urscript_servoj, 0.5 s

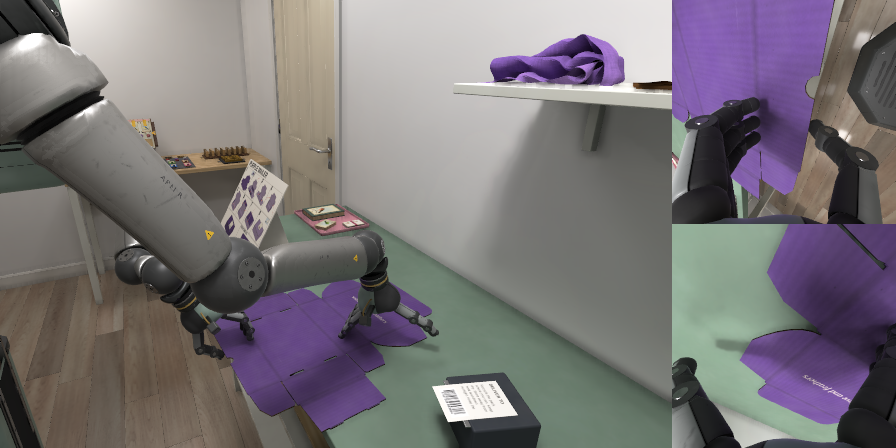R joints 28 7 -28 59 -26 -66 -80, 636 -142 21, 26 -4 -96, -60 78 -20, 126, tips 0 -103 125, 23 105 127, 0 102 128, -23 102 129. L joints 26 25 -107 102 46 -74 61, 327 34 12, 50 -1 -87, -87 0 -50, 56, tips 0 38 145, 23 -36 147, 0 -36 147, -23 -36 147. Torso joints 913. Base. Camera 133 -746 591, 48 80 -36, 85 -52 -1
servoj([0.4930, 0.1274, -0.4829, 1.0215, -0.4462, -1.1485, -1.3889]) # right
rq_move(0) # right
set_thumb([0.000, -0.103, 0.125]) # right
set_index([0.023, 0.105, 0.127]) # right
set_middle([0.000, 0.102, 0.128]) # right
set_ring([-0.023, 0.102, 0.129]) # right
servoj([0.4484, 0.4407, -1.8698, 1.7846, 0.8019, -1.2925, 1.0650]) # left
rq_move(142) # left
set_thumb([0.000, 0.038, 0.145]) # left
set_index([0.023, -0.036, 0.147]) # left
set_middle([0.000, -0.036, 0.147]) # left
set_ring([-0.023, -0.036, 0.147]) # left
set_torso([0.913])
set_base([0.000, 0.000, 0.0000])

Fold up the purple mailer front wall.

servoj([0.4911, 0.1486, -0.5920, 1.0231, -0.3519, -1.1204, -1.3730]) # right
set_thumb([0.000, -0.102, 0.125]) # right
set_index([0.023, 0.098, 0.131]) # right
set_middle([0.000, 0.102, 0.129]) # right
servoj([0.4973, 0.4769, -1.8089, 1.9045, 0.7750, -1.3813, 1.0180]) # left
rq_move(143) # left
set_thumb([0.000, 0.037, 0.145]) # left
set_middle([0.000, -0.035, 0.147]) # left
set_ring([-0.023, -0.035, 0.147]) # left
set_torso([0.912])
set_base([0.000, 0.000, -0.0001])
